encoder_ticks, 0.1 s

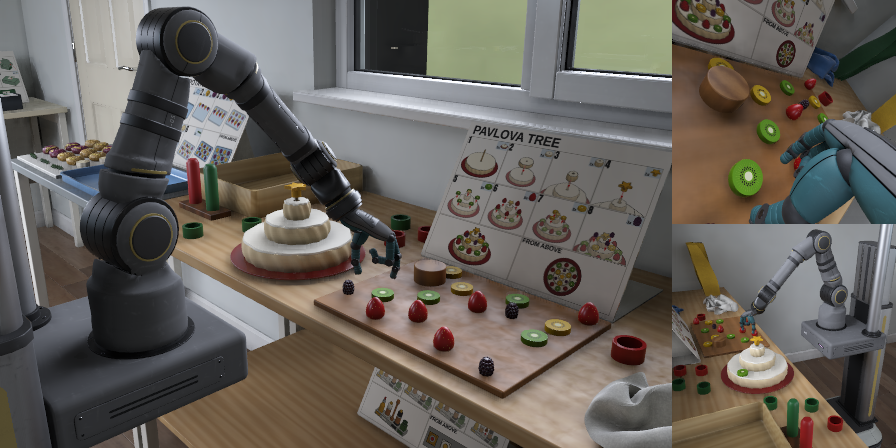R joints -6 15 -5 123 -57 37 107, 459 -76 67, 0 0 -100, 50 -86 0, 33, tips 12 8 104, 12 70 106, 5 37 62. Torso joints 468. Base. Camera -300 -832 515, 63 71 -32, 75 -66 -1
1976,2220,1988,3445,1397,2469,3264,33,12,8,104,12,70,106,5,37,62,468,0,0,2048

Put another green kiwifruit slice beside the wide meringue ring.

1975,2230,1987,3441,1392,2465,3272,33,12,8,104,13,70,106,5,37,62,468,0,0,2048
